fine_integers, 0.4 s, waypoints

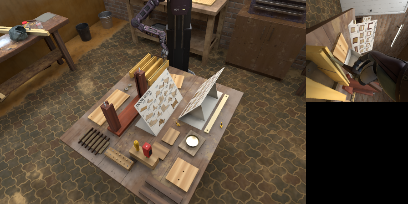R 410 -155 145, 62 -42 -67, 65 74 14, 8, tips 8 31 102, 21 49 104, 1 52 105, -8 34 48, -16 30 49. Base. Camera 1834 -57 1232, -63 -10 -77, -7 99 -8
40965,-15540,14505,8820,21351,-2057,759,808,3062,10246,2074,4922,10365,65,5240,10471,-809,3396,4839,-1633,3016,4859,0,0,0

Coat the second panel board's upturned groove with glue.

42708,-16606,12723,8795,21357,-1859,0,1458,6014,8599,1723,3432,9672,389,3616,9637,-823,3402,4798,-1574,3096,4825,-1,2,0
